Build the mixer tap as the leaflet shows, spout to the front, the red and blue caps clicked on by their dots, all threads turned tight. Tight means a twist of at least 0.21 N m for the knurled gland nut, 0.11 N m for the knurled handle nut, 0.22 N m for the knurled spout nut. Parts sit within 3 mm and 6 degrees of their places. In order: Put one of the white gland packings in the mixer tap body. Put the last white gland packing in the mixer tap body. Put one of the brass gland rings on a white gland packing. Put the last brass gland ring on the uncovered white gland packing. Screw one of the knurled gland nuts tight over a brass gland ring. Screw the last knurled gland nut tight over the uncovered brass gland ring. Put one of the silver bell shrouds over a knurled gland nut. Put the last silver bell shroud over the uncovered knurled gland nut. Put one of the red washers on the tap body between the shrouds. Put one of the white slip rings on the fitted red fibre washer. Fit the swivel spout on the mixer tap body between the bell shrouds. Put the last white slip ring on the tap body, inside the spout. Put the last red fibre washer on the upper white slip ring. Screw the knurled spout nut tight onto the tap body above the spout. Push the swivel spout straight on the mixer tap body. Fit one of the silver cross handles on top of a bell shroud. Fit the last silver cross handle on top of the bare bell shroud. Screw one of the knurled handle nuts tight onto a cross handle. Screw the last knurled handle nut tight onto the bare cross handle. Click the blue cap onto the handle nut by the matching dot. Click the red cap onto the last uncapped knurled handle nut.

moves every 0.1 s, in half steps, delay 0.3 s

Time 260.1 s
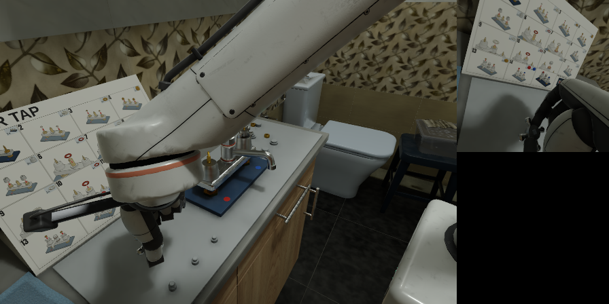C531 R464592331500600500453500588011t525543655i525586657m509564589r485560580l469560572e570469313

R521470545500466500500
R522472547500466500500
R523472544500466500500
R522474543500466500500
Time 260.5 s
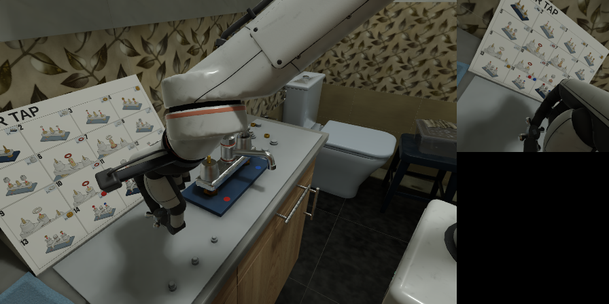C531 R468585340500600501430500572011t525543655i525586657m509564589r485560580l469560572e582464318

R522476543498466501500
R519480537498472501500
R516482532501476502500
R516486530500478500500
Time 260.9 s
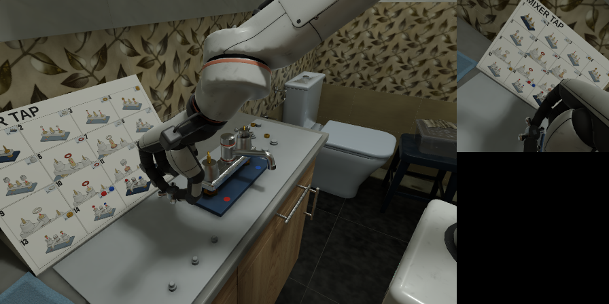C531 R472580349500600500414500551011t525543655i525586657m509564589r485560580l469560572e590461321

R516486530500480500500
R515484528500480500500
R516486528500478500500
R516488528500478500500
